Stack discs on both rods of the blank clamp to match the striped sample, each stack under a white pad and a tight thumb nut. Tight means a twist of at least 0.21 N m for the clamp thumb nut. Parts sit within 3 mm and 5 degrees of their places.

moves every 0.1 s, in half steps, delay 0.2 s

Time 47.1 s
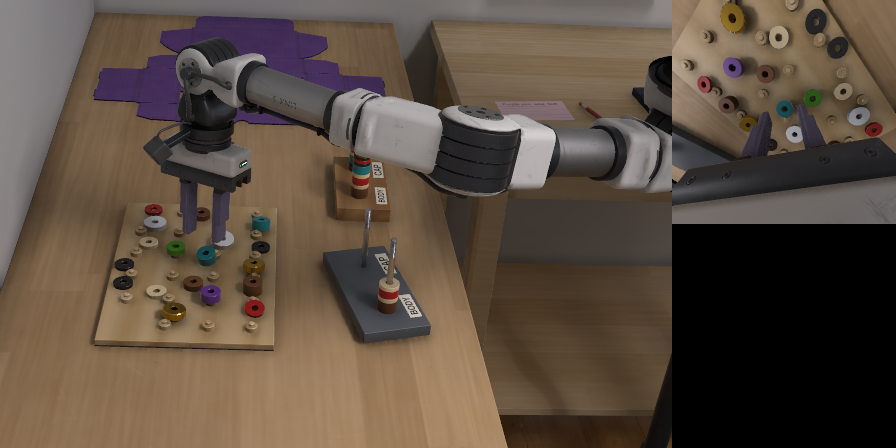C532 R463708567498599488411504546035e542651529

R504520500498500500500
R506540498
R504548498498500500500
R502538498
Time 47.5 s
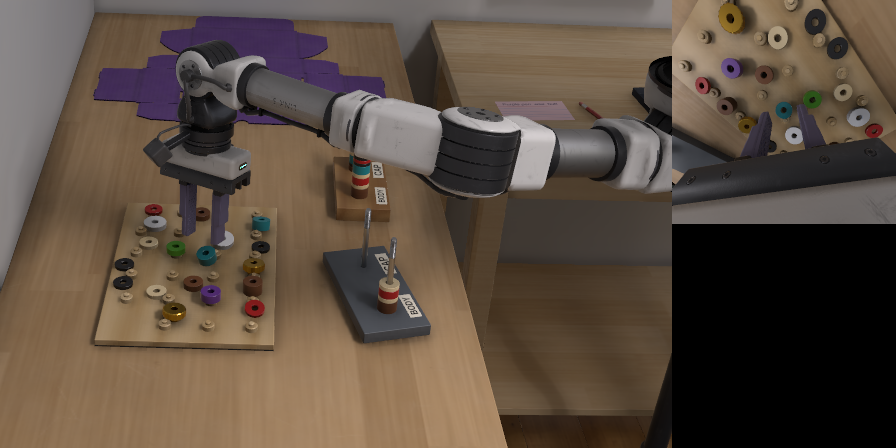C532 R463711567498599488411504546035e542653529

R502522500
hold
hold
R500500500500500500484
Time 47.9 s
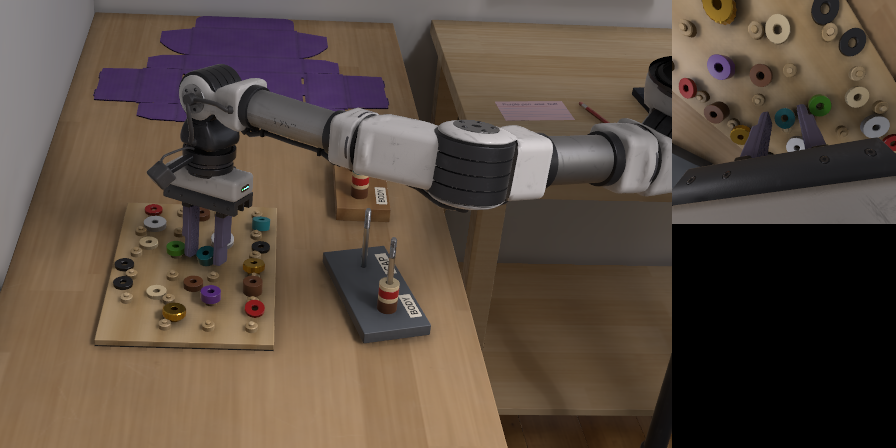C532 R464717567498599487411504546035e542655528

hold
hold
hold
hold
hold
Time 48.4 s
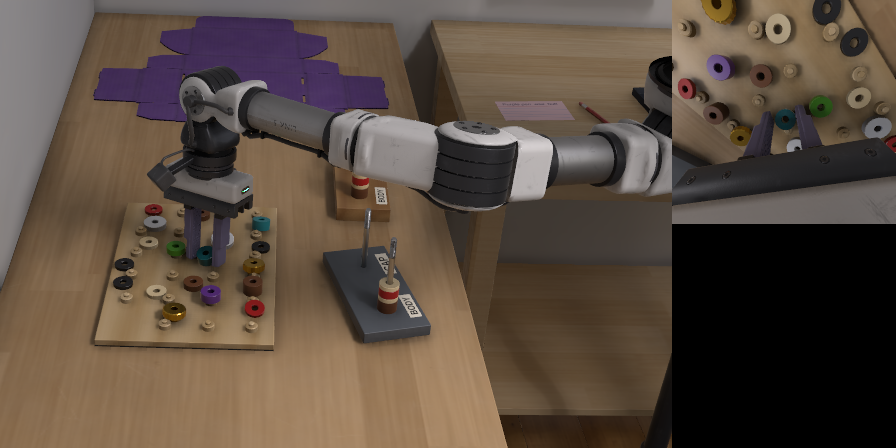C532 R464717567498599487411504546025e542655528

R498496500
R498480500500500500493
R500464502500500500504
R500456500
R500458500
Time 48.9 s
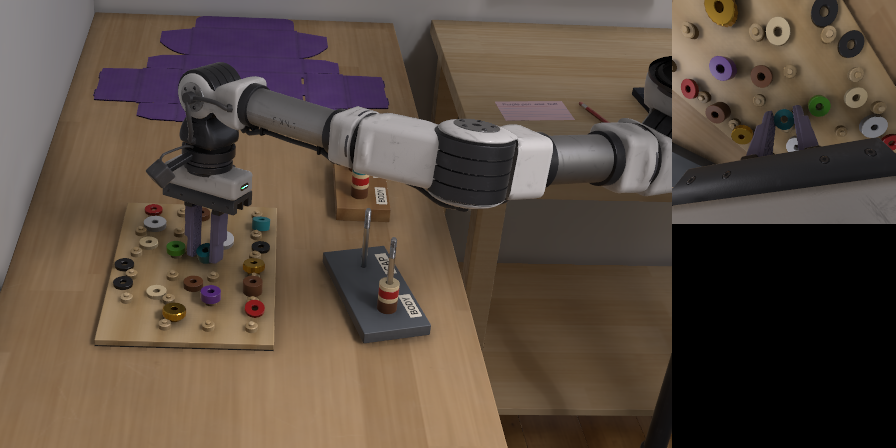C532 R463715567498599487411504546025e542655528

R500472500
hold
hold
hold
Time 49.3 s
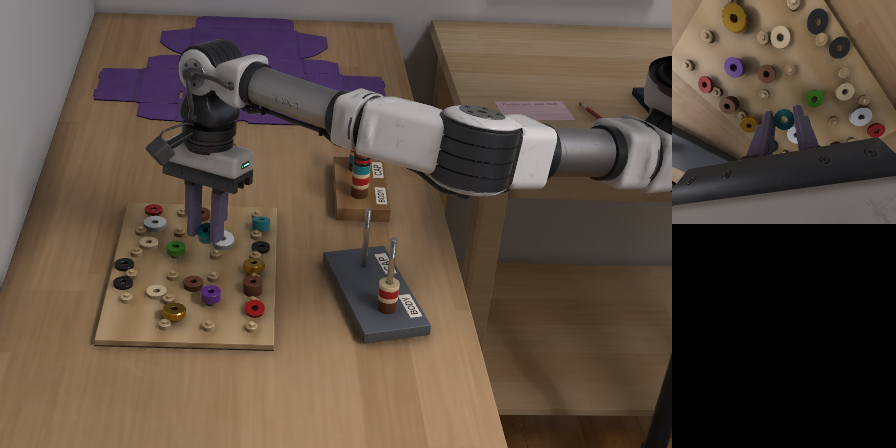C532 R464708567498599487411504546025e543651529

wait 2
R510486494498504500500
R524468487496510502500
R543444477494518506500
R557432470494524506500
R569430464492528508500e564456438
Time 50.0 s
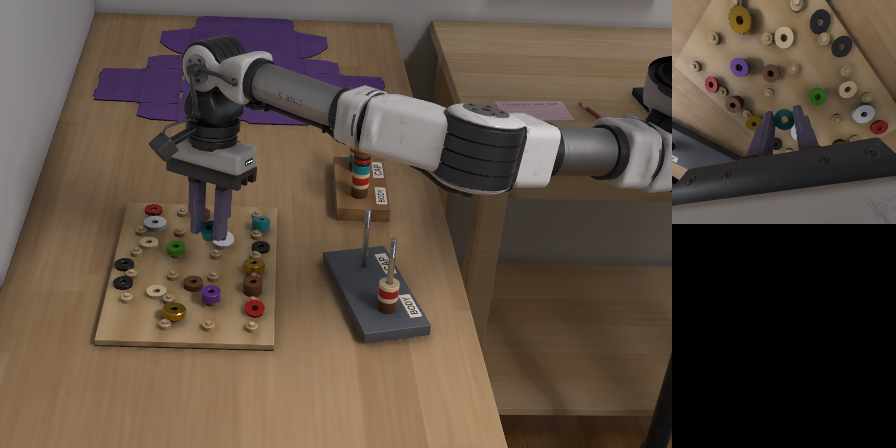C532 R467704565496599485413504549025e547647525

R575436463492532508500
R581450459492534510500
R583460459492534510500
R583476459492534510500e583514427
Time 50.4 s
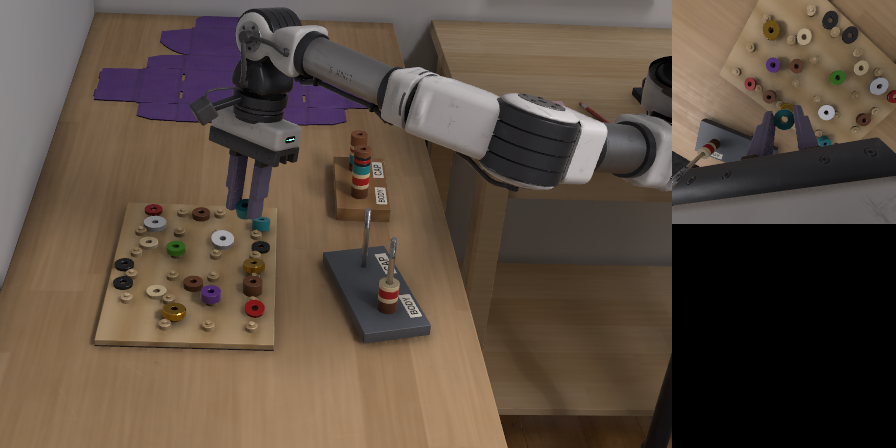C532 R478692560488598482423502564025e557640515

R583484459494536510500e585532427
R583494459496536510500e594532431
R583498459494534512500e606522438
R583500463496534512500
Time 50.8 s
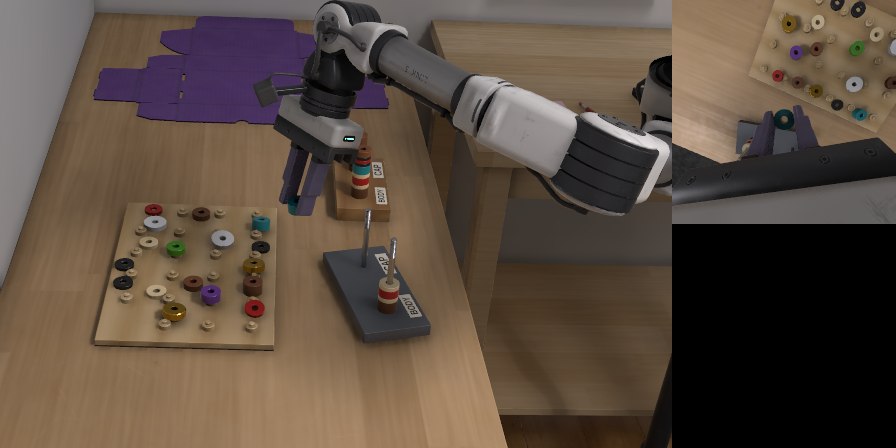C532 R495687552476595481440501580025e574640501

R577500465496534512500
R563500472498526510500
R545502480500518506500
R522502491500510502500
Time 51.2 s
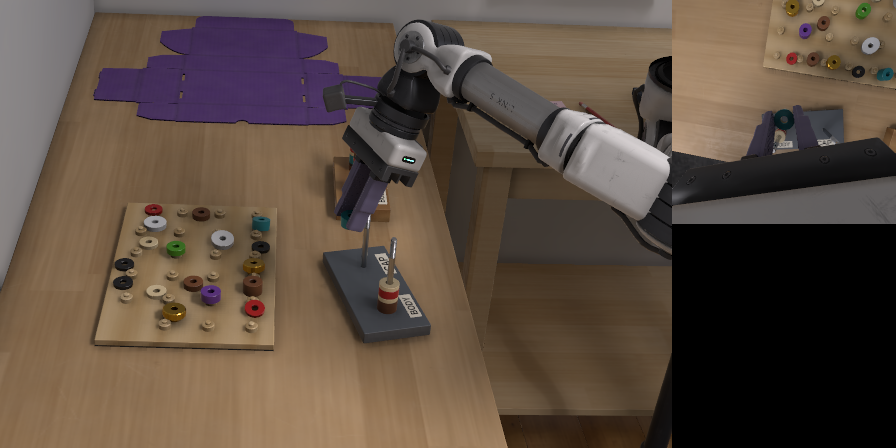C532 R511686544464592484461501592025e596645490

R506502496
R500500500
hold
hold
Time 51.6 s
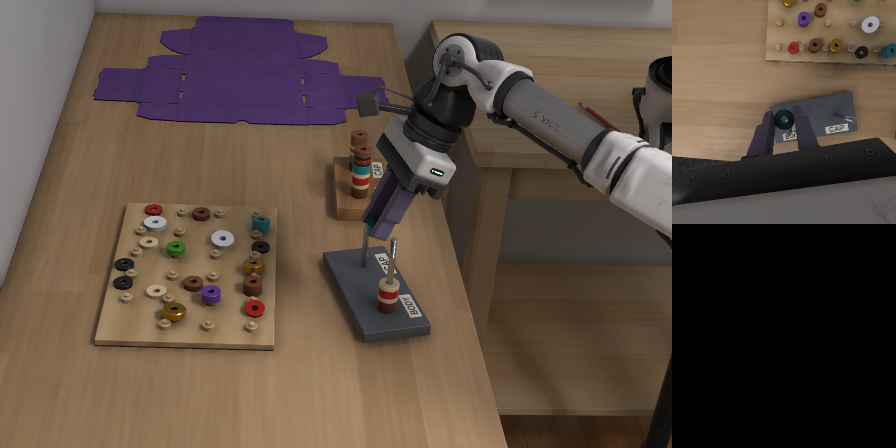C532 R517687541460591487469500595025e605649487

hold
R514502504
R526504509
R532508509
R526510509
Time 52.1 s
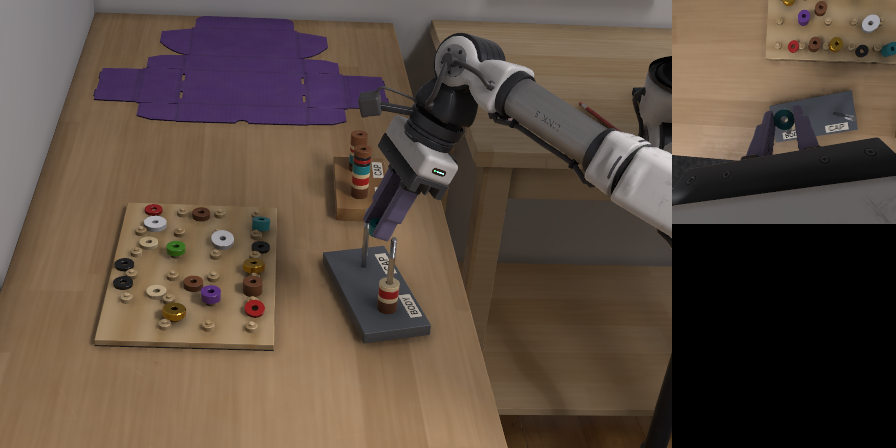C532 R519687542460591487469500595025e605649487

R514514504
R506516502
R500524500
R500530500
